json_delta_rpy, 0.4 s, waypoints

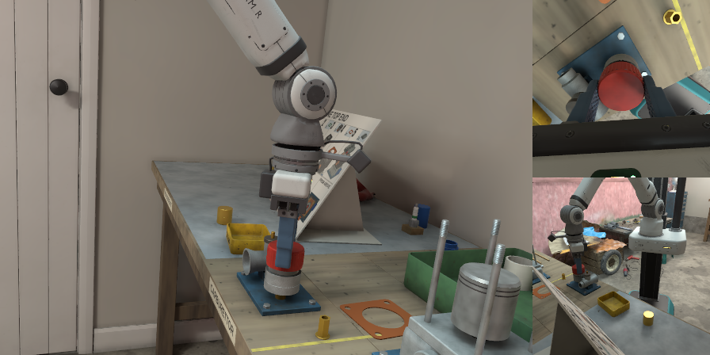R 580 -243 80, 0 0 -100, -79 -61 0, 51. Camera 123 -641 307, 70 69 -20, 71 -69 10

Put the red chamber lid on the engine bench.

{"arm": {"position": {"x": 2.4, "y": -0.4, "z": 23.4}, "grip": 0.38}}
